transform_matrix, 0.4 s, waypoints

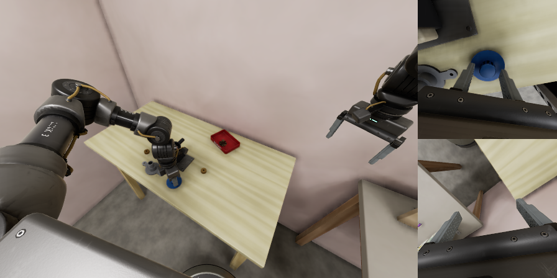R 558 -282 331, 0 0 -100, 64 77 0, 110. L 446 298 33, 0 0 -100, -66 -75 0, 50. Base. Camera 128 25 677, 68 21 -71, 30 -95 0
right matrix: -0.765 0.644 0.001 0.558 0.644 0.765 0.000 -0.282 -0.001 0.001 -1.000 0.331; gripper: 0.110
left matrix: 0.749 -0.662 -0.001 0.446 -0.662 -0.749 -0.001 0.298 0.000 0.001 -1.000 0.033; gripper: 0.050
base: 0.000 0.000 0.000

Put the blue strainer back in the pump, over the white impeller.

right matrix: -0.769 0.639 0.002 0.558 0.639 0.769 -0.001 -0.281 -0.002 0.000 -1.000 0.331
left matrix: 0.749 -0.663 0.001 0.446 -0.663 -0.749 -0.001 0.298 0.001 0.001 -1.000 0.027
